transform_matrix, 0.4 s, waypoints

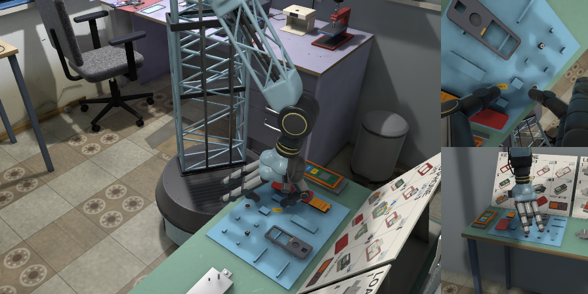R 736 -38 42, -4 -15 -99, -34 -93 16, 51, tips 0 -38 163, 30 121 160, 0 36 164, -30 125 157. Camera 1421 -355 798, -77 20 -61, 26 97 0
matrix: 0.939 -0.341 -0.044 0.736 -0.344 -0.926 -0.154 -0.038 0.012 0.159 -0.987 0.042; gripper: 0.051; thumb: 0.000 -0.038 0.163; index: 0.030 0.121 0.160; middle: 0.000 0.036 0.164; ring: -0.030 0.125 0.157

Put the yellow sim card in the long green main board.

matrix: 0.939 -0.345 -0.006 0.742 -0.345 -0.939 -0.007 -0.017 -0.003 0.008 -1.000 0.039; gripper: 0.034; thumb: 0.000 -0.030 0.158; index: 0.030 0.125 0.157; middle: 0.000 0.028 0.160; ring: -0.030 0.124 0.157
